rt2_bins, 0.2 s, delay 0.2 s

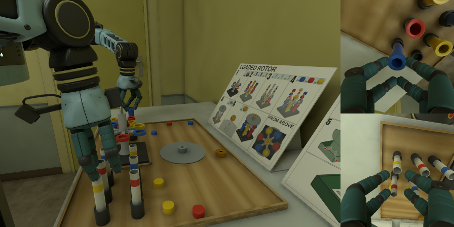R 393 -324 129, 14 2 -99, -13 99 0, 24, tips 19 -20 131, 19 20 131, -19 20 131, -19 -20 131. L 432 169 108, -7 12 -99, -86 -51 -1, 23, tips 19 19 131, 19 -20 131, -19 -7 127, -19 6 127. Base. Camera 449 -638 301, 19 94 -28, 98 -21 -3

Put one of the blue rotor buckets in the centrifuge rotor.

0 128 128 128 128 128 128 200 128 128 128 128 128 128 128 128 128 128 128 128 119 101 145 126 129 144 236 128 128 128 128 128 128 128 128 128 128 128 128 128 128 128
